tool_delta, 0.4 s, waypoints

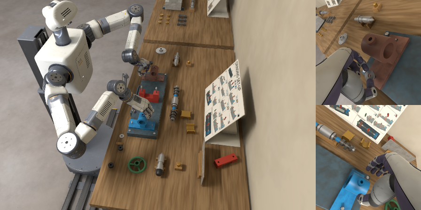R -83 992 860, 0 100 8, 99 1 -13, 59, tips 15 10 125, 21 84 125, 4 84 126, -12 84 121, -28 86 109. L -89 1080 1270, 0 100 0, -62 0 -79, 10, tips 18 -29 107, 18 -63 108, 6 -45 63, -10 -43 56, -22 -42 51. Base. Camera 1145, 0 74 68, 100 0 0

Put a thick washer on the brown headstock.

R500500499500500500499t500500500i501500500m500500500r500501500l500501500 L501499502500500500490t499497498i501506497m500500500r500500500l501501501 B500500500
